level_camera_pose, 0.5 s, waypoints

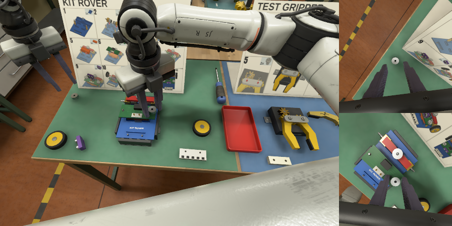R -53 388 276, 0 100 -1, 83 1 56, 33. L -360 389 387, 0 100 0, 75 0 66, 43. Base. Head -11 56. Camera 468, 0 83 56, 100 0 0
R487597319500600499583501556033 L410597347500600500575500566043 B500500500 E500500

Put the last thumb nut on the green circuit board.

R487597319501600500494500600033
